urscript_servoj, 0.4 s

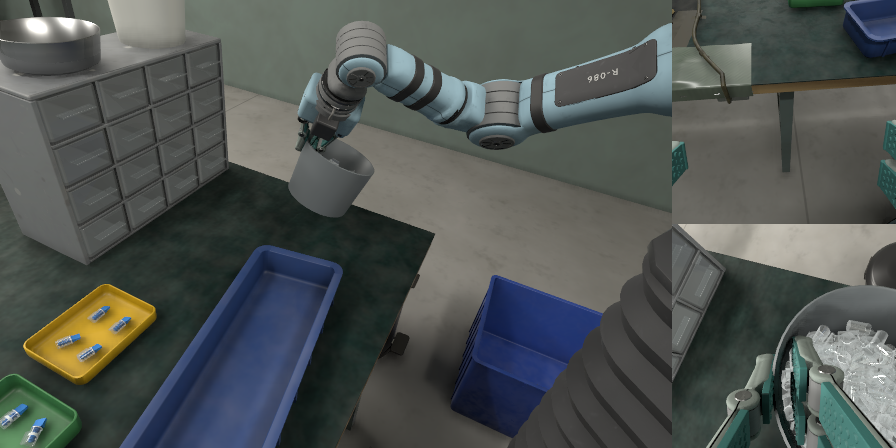R joints 24 48 90 11 -105 -77, 388 -582 954, 7 -58 -81, -89 34 -32, 10. L joints 28 28 84 67 -78 131, 532 236 944, 51 -60 -61, -76 -64 0, 120. Torso joints 364. Camera 599 45 1291, -33 -73 -60, -94 34 10
servoj([0.4192, 0.8313, 1.5699, 0.1903, -1.8395, -1.3431]) # right
rq_move(234) # right
servoj([0.4831, 0.4925, 1.4714, 1.1678, -1.3630, 2.2909]) # left
rq_move(0) # left
set_torso([0.364])

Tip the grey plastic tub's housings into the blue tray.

servoj([0.5892, 0.7216, 1.4346, 0.0610, -1.8678, -1.1071]) # right
rq_move(255) # right
servoj([0.4833, 0.4937, 1.4689, 1.1713, -1.3627, 2.2883]) # left
